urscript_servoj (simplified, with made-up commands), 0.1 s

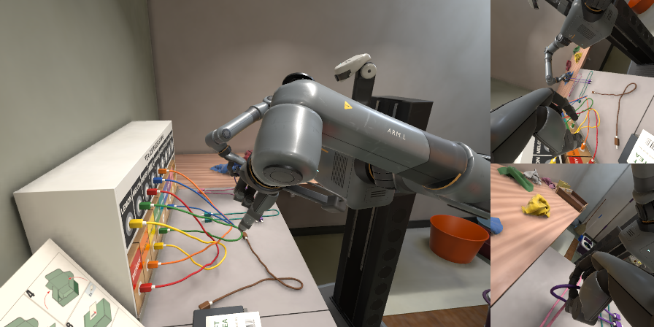R joints 80 96 -89 117 126 -99 -136, 376 -349 97, -1 0 -100, -98 20 1, 0, tips 17 37 107, 24 50 108, 6 45 65, -13 42 58. L joints 79 92 -55 82 148 -94 -98, 539 365 317, 33 -26 -91, 40 91 -12, 12, tips 16 -27 123, 25 -66 125, 6 -43 75, -13 -40 67. Torso joints 553. Base. Camera 654 765 567, -26 -91 -33, -96 27 1
right: servoj([1.3988, 1.6842, -1.5458, 2.0374, 2.2002, -1.7360, -2.3758])
right: rq_move(255)
right: set_thumb([0.017, 0.037, 0.107])
right: set_index([0.024, 0.050, 0.108])
right: set_middle([0.006, 0.045, 0.065])
right: set_ring([-0.013, 0.042, 0.058])
left: servoj([1.3722, 1.6024, -0.9552, 1.4315, 2.5826, -1.6453, -1.7090])
left: rq_move(224)
left: set_thumb([0.016, -0.027, 0.123])
left: set_index([0.025, -0.066, 0.125])
left: set_middle([0.006, -0.043, 0.075])
left: set_ring([-0.013, -0.040, 0.067])
set_torso([0.553])
set_base([0.000, 0.000, 0.0000])

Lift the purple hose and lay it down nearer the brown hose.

right: servoj([1.4707, 1.7131, -1.4694, 2.0620, 2.3010, -1.8378, -2.2972])
right: set_thumb([0.018, 0.041, 0.105])
right: set_index([0.023, 0.046, 0.106])
left: set_index([0.025, -0.067, 0.125])
set_base([0.000, 0.000, -0.0005])
